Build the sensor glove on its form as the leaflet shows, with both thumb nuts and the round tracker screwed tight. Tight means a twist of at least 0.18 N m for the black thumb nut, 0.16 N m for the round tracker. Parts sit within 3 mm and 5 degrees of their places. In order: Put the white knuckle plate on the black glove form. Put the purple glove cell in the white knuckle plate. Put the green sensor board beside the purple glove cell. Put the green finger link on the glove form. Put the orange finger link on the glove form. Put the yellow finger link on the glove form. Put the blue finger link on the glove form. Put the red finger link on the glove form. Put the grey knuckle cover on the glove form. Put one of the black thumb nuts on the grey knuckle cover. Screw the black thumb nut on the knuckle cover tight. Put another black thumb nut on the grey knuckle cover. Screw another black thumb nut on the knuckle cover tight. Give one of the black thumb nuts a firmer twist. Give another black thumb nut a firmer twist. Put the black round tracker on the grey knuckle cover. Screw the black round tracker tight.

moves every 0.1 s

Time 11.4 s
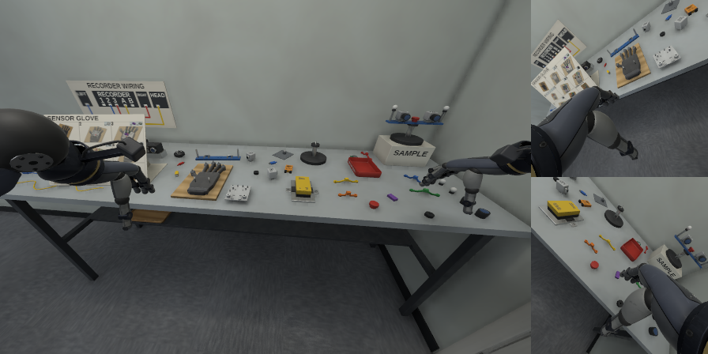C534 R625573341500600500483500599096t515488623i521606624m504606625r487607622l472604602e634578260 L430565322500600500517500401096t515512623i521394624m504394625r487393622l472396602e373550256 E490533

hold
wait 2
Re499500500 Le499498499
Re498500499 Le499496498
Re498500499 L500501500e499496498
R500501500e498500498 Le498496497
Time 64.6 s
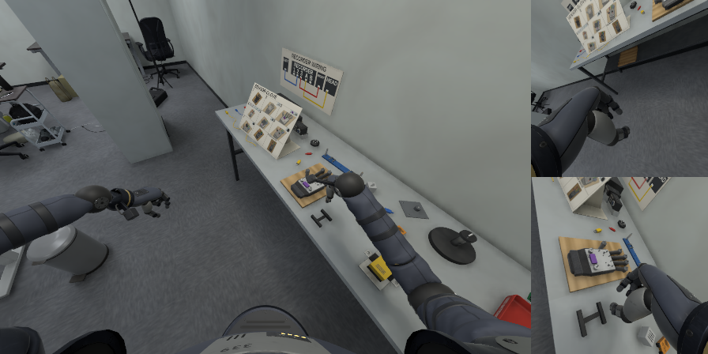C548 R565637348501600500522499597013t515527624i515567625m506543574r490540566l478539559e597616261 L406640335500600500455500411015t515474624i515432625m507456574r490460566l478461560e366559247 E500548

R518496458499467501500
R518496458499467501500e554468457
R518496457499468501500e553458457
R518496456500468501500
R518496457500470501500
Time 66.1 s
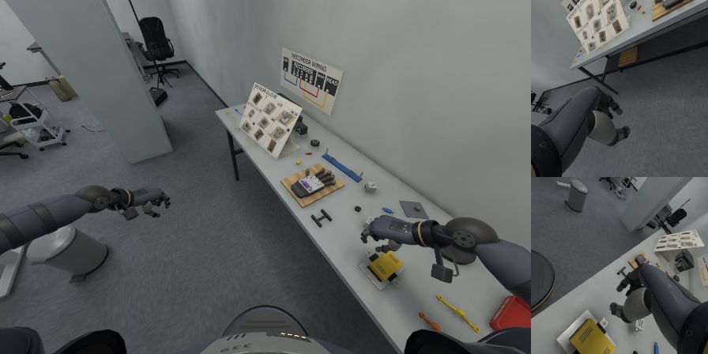C548 R585632300500600500423500564013t515527624i515567625m506543574r490540566l478539559e636575214 L406640335500600500455500411015t515474624i515432625m507456574r490460566l478461560e366559246 E500548

hold
B500500496
B500500491
B500500484
B500500477
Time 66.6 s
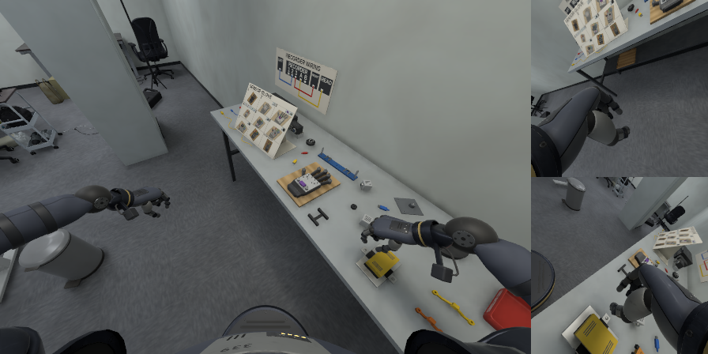C548 R585632300501600500423501564013t515527624i515567625m506543574r490540566l478539559e636575216 L406640335500600500455500411015t515474624i515432625m507456574r490460566l478461560e366559245 E500548

R501500499 L501500500 B500500471
B500500466
L501499500 B500500460
B500500454
L501500501 B500500449
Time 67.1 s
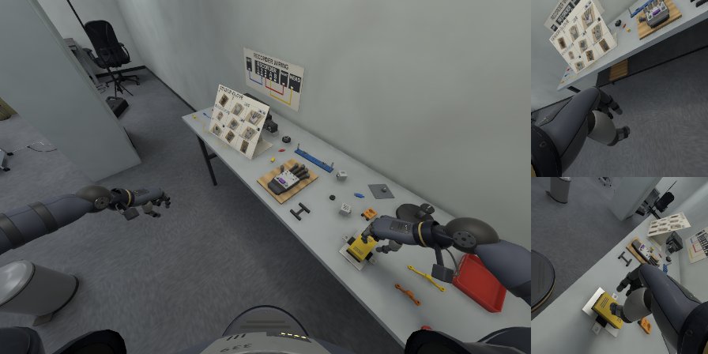C548 R585632300501600500423501564013t515527624i515567625m506543574r490540566l478539559e636575217 L406639335500600500455500411015t515474624i515432625m507456574r490460566l478461560e366559244 E500548

B500500445
B500500440
B500500436
R501500499 B500500432
B500500429
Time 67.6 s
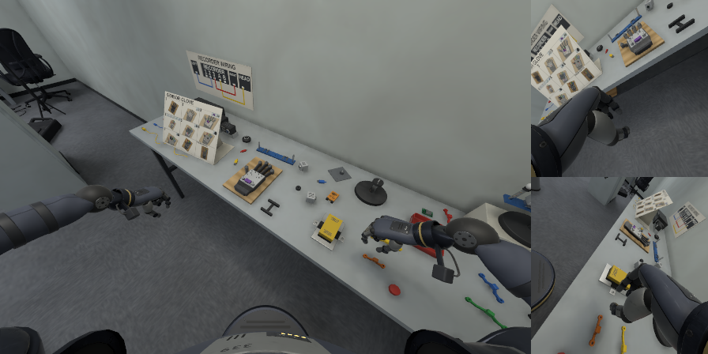C548 R585632300500600500423500564013t515527624i515567625m506543574r490540566l478539559e635575218 L406640335500600500455500411015t515474624i515432625m507456574r490460566l478461560e366559243 E500548

B500500425
B500500423
B500500420
B500500419
B500500417
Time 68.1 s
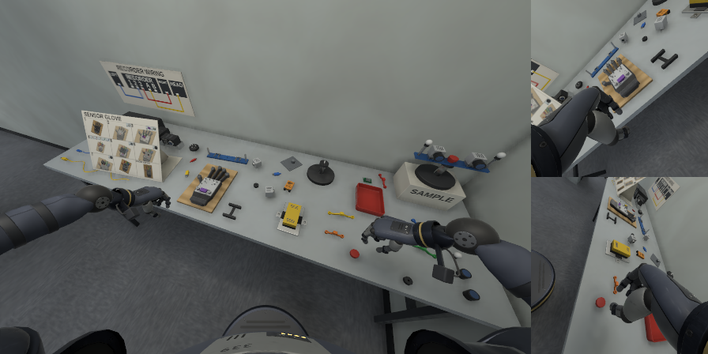C548 R585632300500600500423500564013t515527624i515567625m506543574r490540566l478539559e635575218 L406640335500600500455500411015t515474624i515432625m507456574r490460566l478461560e365559243 E500548

B500500417
B500500416
B500500417
B500500417
B500500418
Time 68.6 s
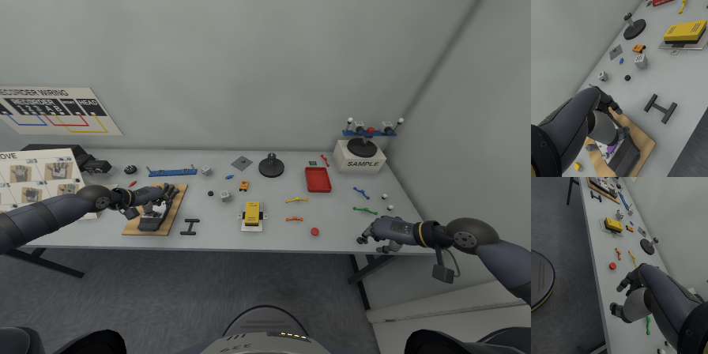C548 R585632300500600500423500564013t515527624i515567625m506543574r490540566l478539559e635575218 L406640335500600500455500411015t515474624i515432625m507456574r490460566l478461560e365559242 E500548

B500500420
B500500422
B500500425
B500500428
B500500431
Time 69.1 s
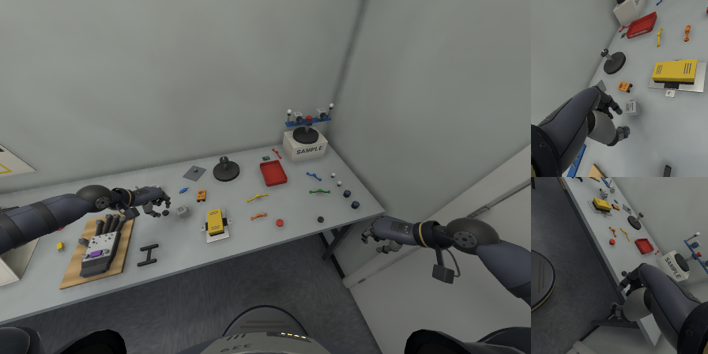C548 R585632300500600500423500564013t515527624i515567625m506543574r490540566l478539559e635575218 L406640335500600500455500411015t515474624i515432625m507456574r490460566l478461560e366559243 E500548

B500500435
B500500440
B500500444
R499500500 B500500449
B500500454
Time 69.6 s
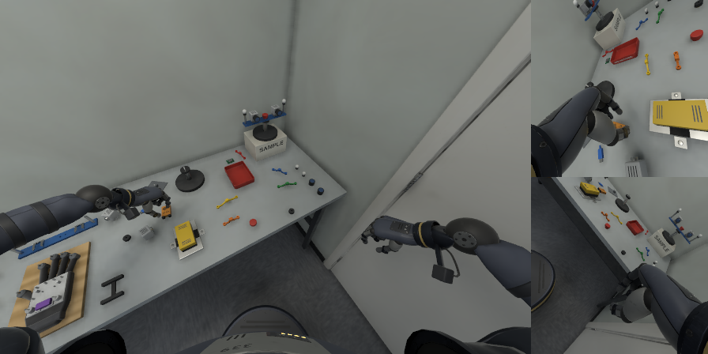C548 R585632300500600500423500564013t515527624i515567625m506543574r490540566l478539559e635575216 L406640335500600500455500411015t515474624i515432625m507456574r490460566l478461560e366559245 E500548

B500500459
B500500465
B500500471
L499500499 B500500477
B500500483
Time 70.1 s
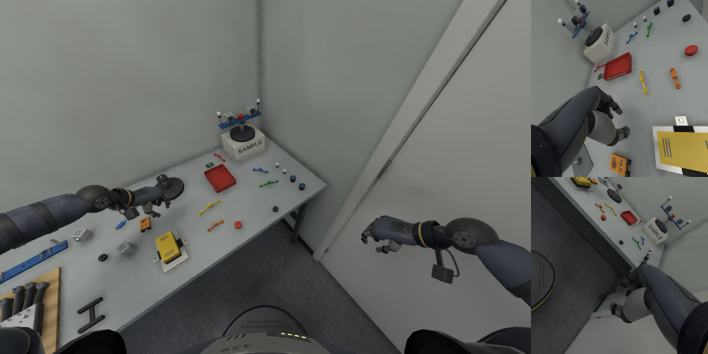C548 R585632300500600500423500564013t515527624i515567625m506543574r490540566l478539559e635575215 L406640335500600500455500411015t515474624i515432625m507456574r490460566l478461560e366559246 E500548

R499500501 L499500499 B500500490
B501500496
L499500500 B508500499
B523500500
B538500501
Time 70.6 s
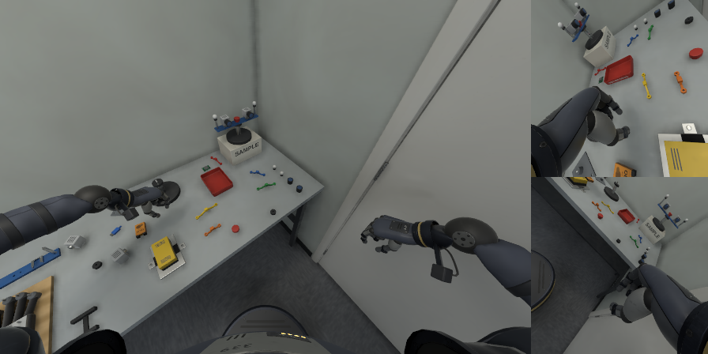C548 R585632301500600501423500564013t515527624i515567625m506543574r490540566l478539559e636575215 L406639336500600501455501411015t515474624i515432625m507456574r490460566l478461560e366559247 E500548

B547500501
B548500500
B542500500
B530500500
B514500499
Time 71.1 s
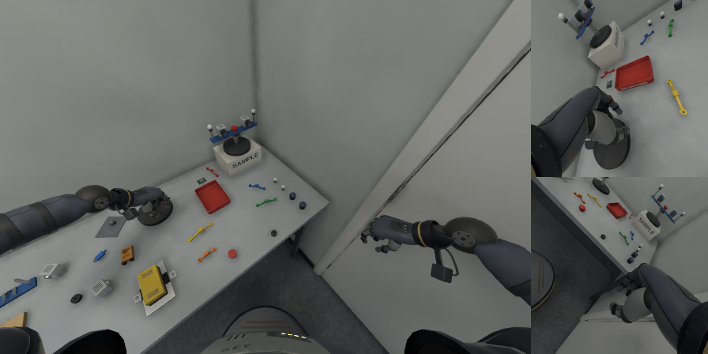C549 R585632300500600499423501564013t515527624i515567625m506543574r490540566l478539559e636575212 L406640334500600500455499411015t515474624i515432625m507456574r490460566l478461560e366559244 E500548

B503500492
B499500478
L501499499 B499500462
R502501501 B500500448
R502501501 L502500503 B500500438
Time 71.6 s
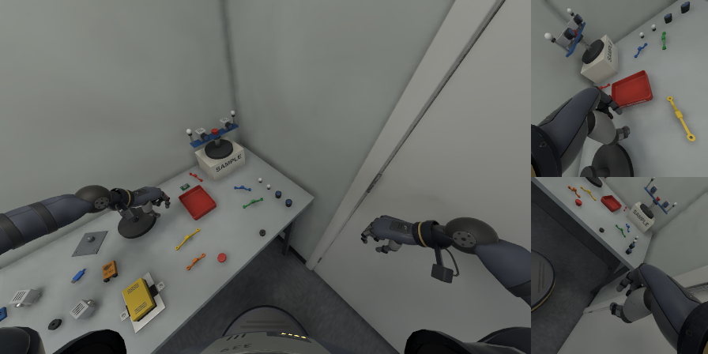C548 R585632300501600500423501564013t515527624i515567625m506543574r490540566l478539559e636575218 L406640335500600500455500411015t515474624i515432625m507456574r490460566l478461560e366559243 E500548

B500500433
L501499499 B500500433
B500500437
B500500446
B500500458
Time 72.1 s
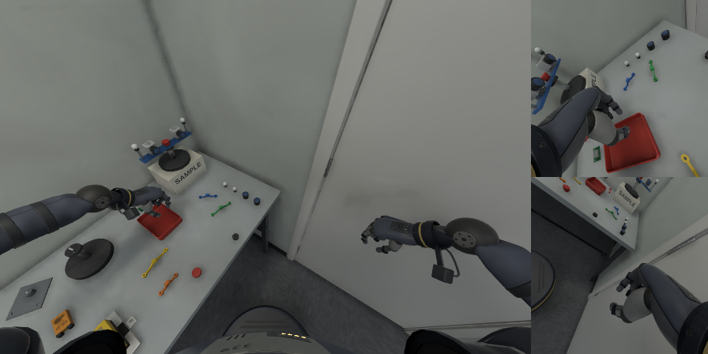C548 R585632300500600500423500564013t515527624i515567625m506543574r490540566l478539559e635575216 L406639335500600500455500411015t515474624i515432625m507456574r490460566l478461560e366559245 E500548

B500500473
L498500499 B500500489
R498499500
L498500499
R500500501
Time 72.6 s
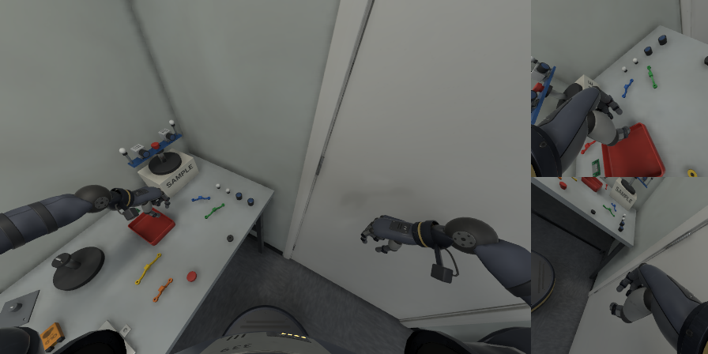C548 R585632300500600500423500564013t515527624i515567625m506543574r490540566l478539559e636575215 L406639335500600500455500411015t515474624i515432625m507456574r490460566l478461560e367559247 E500548

hold
hold
hold
hold
L488500503t500501500i500498500
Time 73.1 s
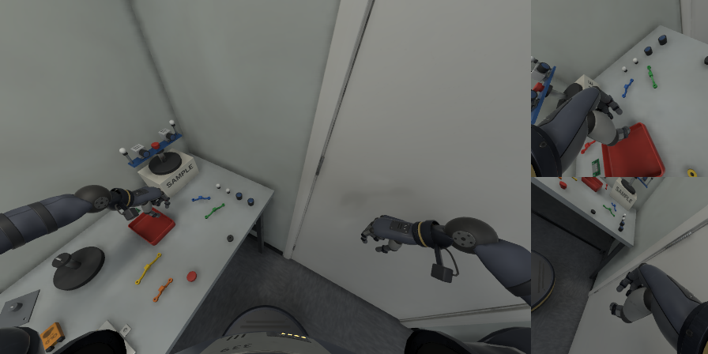C548 R585632300500600500423500564013t515527624i515567625m506543574r490540566l478539559e636575215 L405639335500600500455500411015t515474624i515432625m507456574r490460566l478461560e366559247 E500548

L476501507
L465501510i500499500
L457501512t500501500
L451501513
L449502514
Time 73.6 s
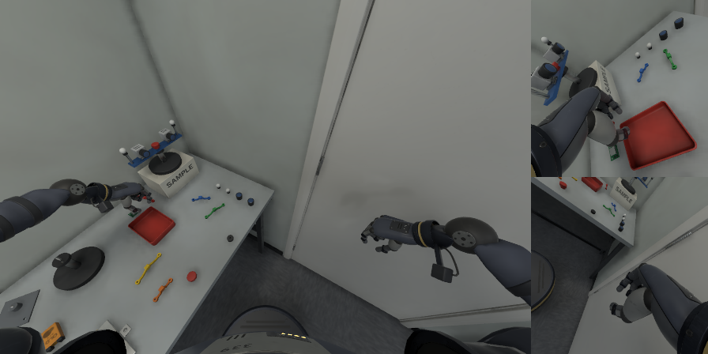C548 R585632300500600500423500564013t515527624i515567625m506543574r490540566l478539559e636575215 L382640341500600500455500411017t515475624i515431625m507456574r490460566l478461560e367560248 E500548

L449504515
L450508514
L456517512
L464527510
L478532506
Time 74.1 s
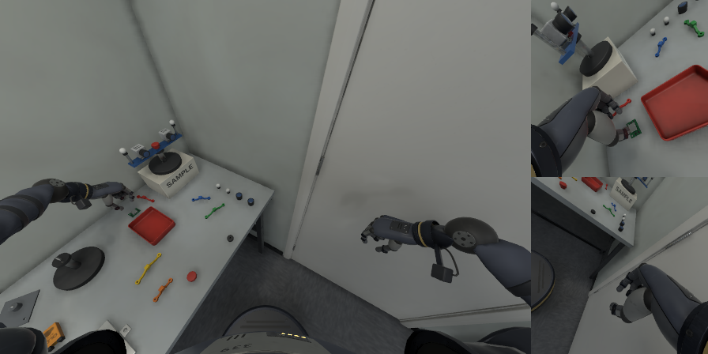C548 R585632300500600500423500564013t515527624i515567625m506543574r490540566l478539559e636575215 L359649347501600500455500411017t515476624i515431625m507456574r490460566l478461560e372570259 E500548

L490532502
L496526500
L499518500
L499509500
hold
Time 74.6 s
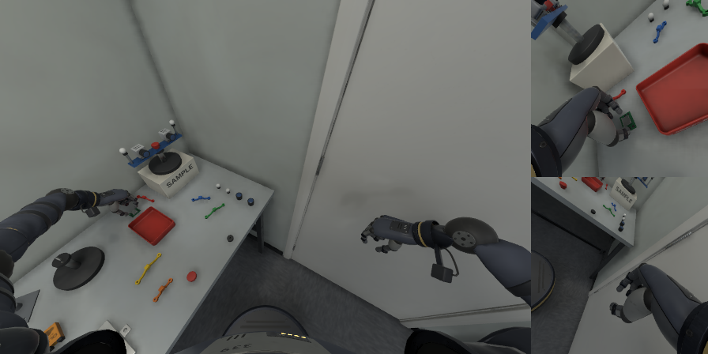C548 R585632300500600500423500564013t515527624i515567625m506543574r490540566l478539559e636575215 L358660348500600500455500411017t515476624i515431625m507456574r490460566l478461560e377578265 E500548

hold
hold
L500504500500499500500
L501509501
L501510501
L500508501
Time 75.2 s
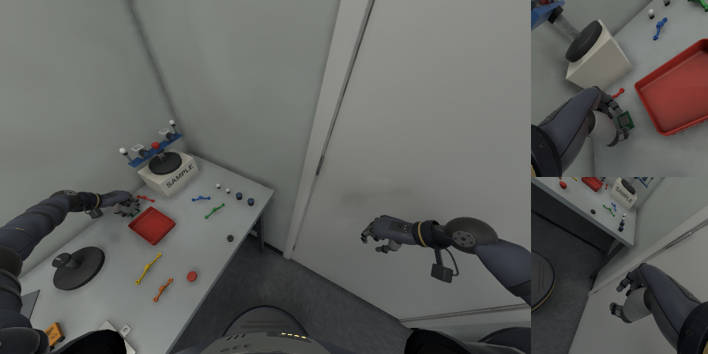C548 R585632300500600500423500564013t515527624i515567625m506543574r490540566l478539559e636575215 L358663348500600500455500410017t515476624i515431625m507456574r490460566l478461560e379580266 E500548

L500504500
hold
hold
hold
Lt500496500i500504500
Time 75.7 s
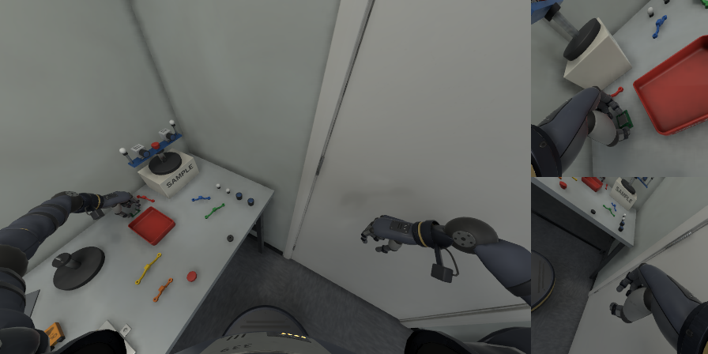C548 R585632300500600500423500564013t515527624i515567625m506543574r490540566l478539559e636575215 L358664348500600500455500410017t515475624i515431625m507456574r490460566l478461560e380581267 E500548

Lt500495500i500505500
Lt500495500i500505500
Lt500495500i501506500
Lt500497499i500504499
Lt500493498i501508498m500500498r500500498l501500498
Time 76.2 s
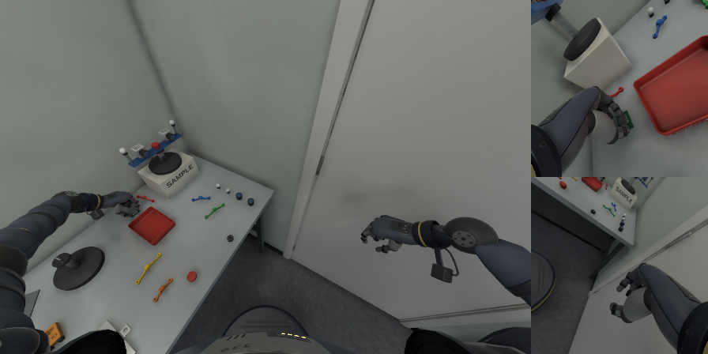C548 R585632300500600500423500564013t515527624i515567625m506543574r490540566l478539559e635575215 L358664348500600500455500410011t515472625i515435626m507456574r490460566l478461560e380581267 E500548

Lt501489496i502511496m500500497r500500497
Lt501489497m500500497r500500497l501499497
Lt501493499i501506499m500500497r500500497
Lt501493499i501507499m500500497r500500497l500500498
Lt501492498i501508498m500500497r500500497l500500498
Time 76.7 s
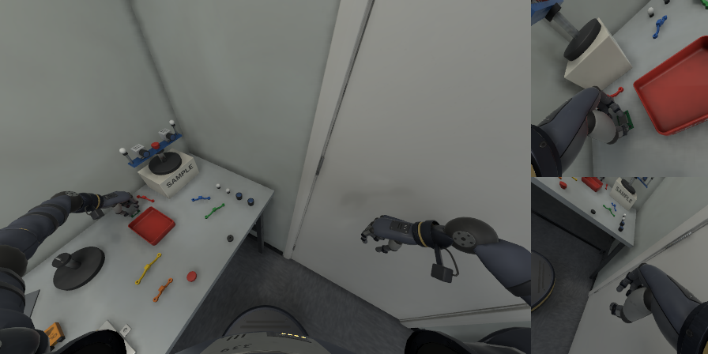C548 R585632300500600500423500564013t515527624i515567625m506543574r490540566l478539559e635575215 L358663348500600500455500410007t515469624i516439625m507456569r490460561l479460556e379581267 E500548

Lt501489497i501511497m500500497r500500497l500500498
hold
Lt501489497m500500497r500499497l500499498
hold
Lm500500497l500499498
Le503508498
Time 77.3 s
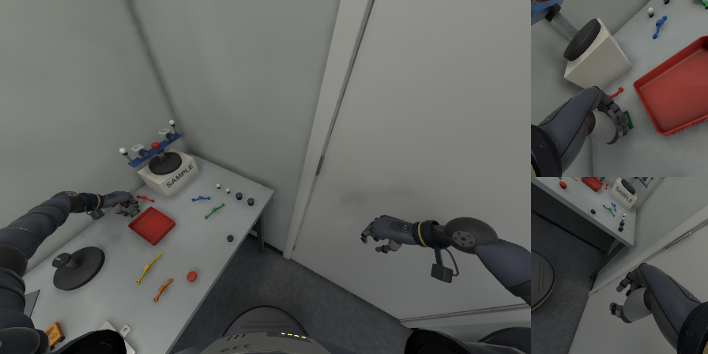C548 R585632300500600500423500564013t515527624i515567625m506543574r490540566l478539559e635575215 L358663348500600500455500410006t515469624i516439625m507456565r490459557l478459552e379581267 E500548

Lm500499498r500499499l500499499
Le504511499
Le505513499
Lr499499499l500500499
Le504510500
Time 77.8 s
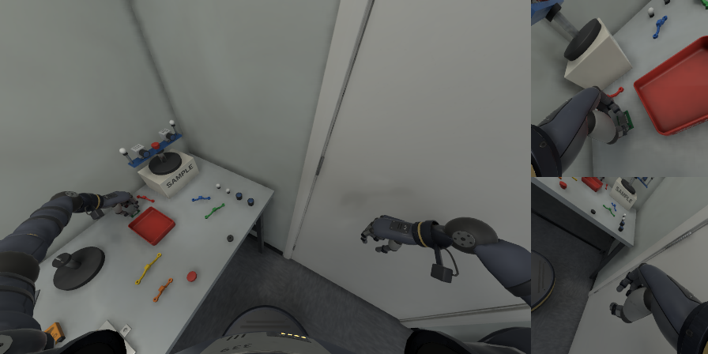C548 R585632300500600500423500564013t515527624i515567625m506543574r490540566l478539559e635575215 L358664348500600500456500410007t515469624i515439625m507455563r490458556l478458551e382586266 E500548

hold
L500501500e506510500
Le507511502
hold
hold
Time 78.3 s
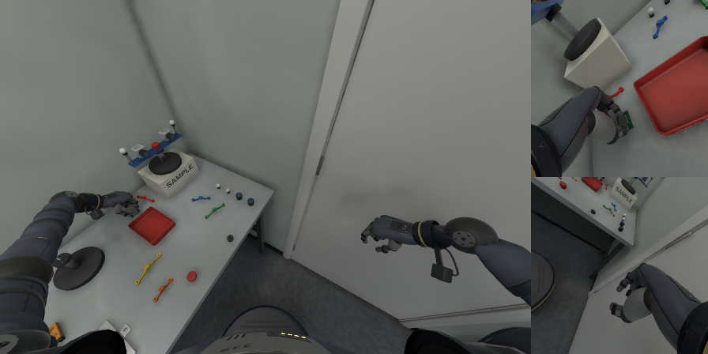C548 R585632300500600500423500564013t515527624i515567625m506543574r490540566l478539559e635575215 L358664348500600500456500410007t515469624i515439625m507455563r489457556l478458551e384591266 E500548

L500499500
L500487500
L498472499
L495459493500501500500
L491453484500502500500
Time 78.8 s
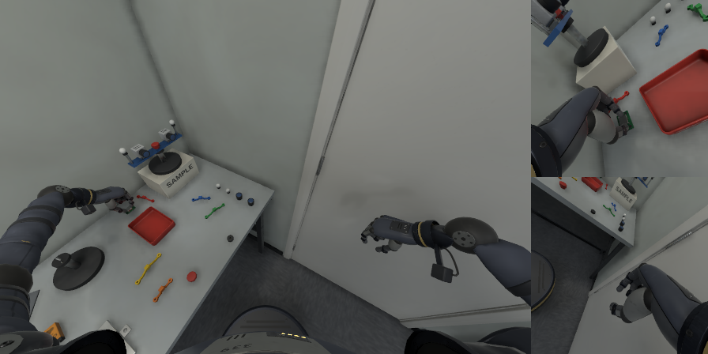C548 R585632300500600500423501564013t515527624i515567625m506543574r490540566l478539559e636575214 L357653346500600500455500411007t515469624i515439625m507455563r489457556l478458551e379587259 E500548

L482461471500502500500
L474475458500503499500
L470488452500504499500
L469496450500504499500
L468499450500504499500
